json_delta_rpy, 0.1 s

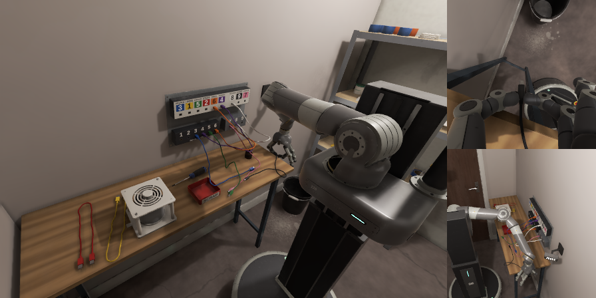R -326 -520 792, 1 -2 -100, -40 92 -2, 5, tips 0 -16 156, 30 107 171, 0 13 159, -30 106 170. Base. Camera 655 163 1562, -52 -66 -55, -81 58 7

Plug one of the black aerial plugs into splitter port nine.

{"arm": {"position": {"x": -0.2, "y": -0.3, "z": 12.0}, "rotation": {"roll": -0.5, "pitch": 0.1, "yaw": 0.5}, "grip": 0.00, "index": {"index_x": 0.0, "index_y": -3.0, "index_z": 1.7}, "ring": {"ring_x": 0.0, "ring_y": -2.0, "ring_z": 1.3}}}
